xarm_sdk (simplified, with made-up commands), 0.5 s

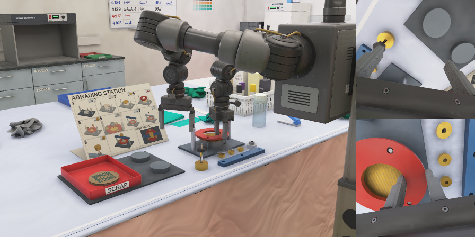R 533 -40 74, 0 0 -100, -100 6 0, 35. L 520 233 172, 0 0 -100, 90 44 0, 110. Base. Camera -500 1137 596, 72 -64 -28, -67 -74 -2
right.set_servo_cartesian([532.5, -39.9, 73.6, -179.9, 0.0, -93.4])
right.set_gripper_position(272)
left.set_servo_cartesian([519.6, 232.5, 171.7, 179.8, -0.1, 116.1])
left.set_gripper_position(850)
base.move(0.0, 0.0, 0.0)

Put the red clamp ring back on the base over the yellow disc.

right.set_servo_cartesian([532.8, -39.9, 64.6, -179.6, 0.0, -93.5])
right.set_gripper_position(178)
left.set_servo_cartesian([519.3, 232.7, 171.6, 179.8, -0.1, 116.1])
